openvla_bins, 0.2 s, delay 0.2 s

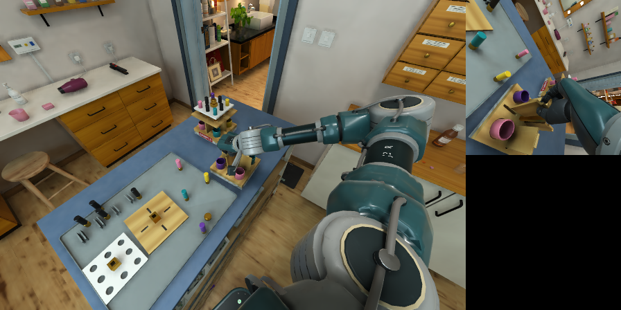R -12 -6 721, 13 33 93, -85 -44 28, 0, tips 16 41 124, 17 56 125, 6 45 63, -10 43 56, -22 42 51. Base. Head -39 48. Camera 715, 2 -65 -76

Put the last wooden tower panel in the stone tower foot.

129 132 134 128 130 131 0 128 128 128 128 128 128 128 128 128 128 128 128 128 128 128 128 128 128 128 128
